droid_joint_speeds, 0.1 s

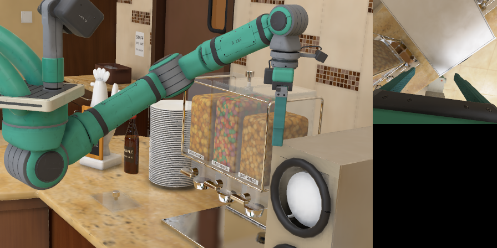R joints -54 113 67 79 -110 -115 -34, 630 135 466, 0 0 -100, 0 -100 0, 128. Camera 646 -1270 825, -17 96 -24, 98 18 4

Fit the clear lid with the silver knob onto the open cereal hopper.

[-0.43, 0.17, 0.07, 0.35, -0.26, 0.27, -0.11, 0.00]
